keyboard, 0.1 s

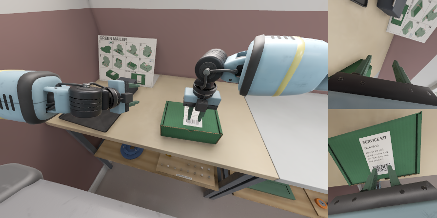R 122 331 285, -2 100 0, 99 2 -17, 30. L -120 288 380, 39 48 78, 8 -87 49, 60. Base. Head 12 45. Camera 435, 0 71 71, 100 0 0

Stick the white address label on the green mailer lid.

R> f6 s2
